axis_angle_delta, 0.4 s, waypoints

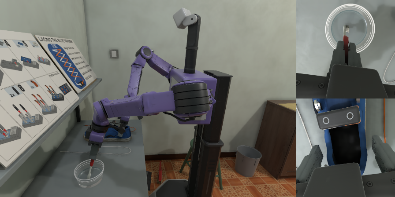R 442 1 62, 27 -2 -96, -7 -100 0, 94. L 516 331 135, 25 3 -97, 4 -100 -2, 9. Base. Camera 321 885 567, -4 -95 -31, -100 4 2

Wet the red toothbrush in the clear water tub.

right position: 0.0 -0.1 -1.7; rotation: -0.13 -0.99 -0.01 1.6; gripper: 5.4
left position: 0.0 -0.7 -0.5; rotation: -0.60 -0.77 0.21 0.2; gripper: 0.0
base: 0.0 0.0 0.0
